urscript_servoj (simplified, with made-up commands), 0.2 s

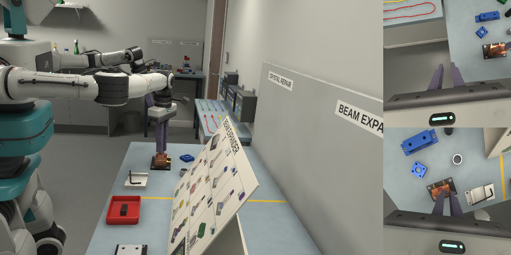R joints 89 9 -93 69 -90 87 98, 526 -21 76, 0 0 -100, -62 -78 0, 16. L joints 81 56 -72 109 -105 87 43, 521 251 151, 34 -5 -94, -15 -99 0, 24. Torso joints 391. Base. Camera 390 -1026 497, 23 92 -31, 97 -22 6
right: servoj([1.5555, 0.1564, -1.6167, 1.2022, -1.5658, 1.5235, 1.7187])
right: rq_move(224)
left: servoj([1.4182, 0.9702, -1.2552, 1.9065, -1.8323, 1.5216, 0.7474])
left: rq_move(206)
set_torso([0.391])
set_base([0.000, 0.000, 0.0000])

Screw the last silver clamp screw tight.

right: servoj([1.5599, 0.1558, -1.6101, 1.2081, -1.5672, 1.5237, 1.2191])
